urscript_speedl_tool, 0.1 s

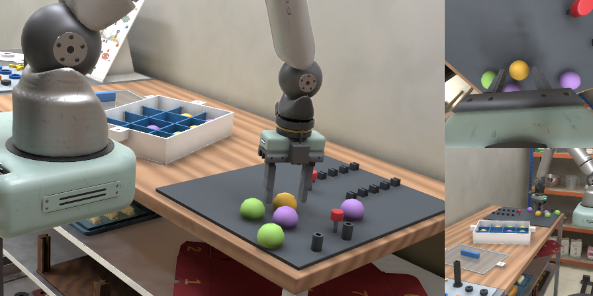R 157 458 1150, 0 100 0, 96 0 27, 58. Base. Camera 499, 3 31 95, 100 -8 0

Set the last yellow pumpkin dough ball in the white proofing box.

speedl(in_tool([-0.001, -0.002, 0.037, 0.00, 0.00, 0.00]), a=5)
rq_move(121)
set_base([0.000, 0.000, 0.00])
